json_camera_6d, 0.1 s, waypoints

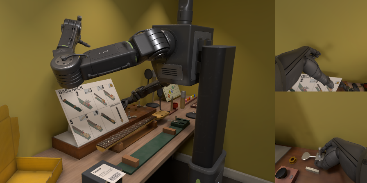R -124 132 1578, -44 85 -29, -75 -18 63, 13, tips 13 22 104, 13 57 105, 5 37 54, -8 33 49, -18 33 44. L -294 -225 1113, 40 26 88, 92 -11 -38, 81, tips 13 10 103, 18 -89 104, 3 -89 105, -11 -90 102, -24 -88 86. Base. Camera 525, 3 -97 -24
{"right": {"position": [-0.124, 0.132, 1.578], "rotation": [-0.485, -0.497, -0.720, -0.754, -0.178, 0.632], "gripper": 0.013, "thumb": [0.013, 0.022, 0.104], "index": [0.013, 0.057, 0.105], "middle": [0.005, 0.037, 0.054], "ring": [-0.008, 0.033, 0.049], "little": [-0.018, 0.033, 0.044]}, "left": {"position": [-0.294, -0.225, 1.113], "rotation": [0.001, -0.958, 0.287, 0.916, -0.114, -0.384], "gripper": 0.081, "thumb": [0.013, 0.010, 0.103], "index": [0.018, -0.089, 0.104], "middle": [0.003, -0.089, 0.105], "ring": [-0.011, -0.090, 0.102], "little": [-0.024, -0.088, 0.086]}, "base": [0.000, 0.000, 0.000]}

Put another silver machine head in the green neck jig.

{"right": {"position": [-0.113, 0.103, 1.571], "rotation": [-0.493, -0.492, -0.718, -0.751, -0.175, 0.636], "gripper": 0.000, "thumb": [0.015, 0.041, 0.098], "index": [0.016, 0.039, 0.099], "middle": [0.005, 0.038, 0.053], "ring": [-0.008, 0.034, 0.047], "little": [-0.018, 0.034, 0.043]}, "left": {"position": [-0.294, -0.226, 1.114], "rotation": [0.001, -0.958, 0.287, 0.916, -0.114, -0.384], "gripper": 0.081, "thumb": [0.013, 0.010, 0.103], "index": [0.018, -0.089, 0.104], "middle": [0.003, -0.089, 0.105], "ring": [-0.011, -0.090, 0.102], "little": [-0.024, -0.088, 0.086]}, "base": [0.000, 0.000, -0.001]}
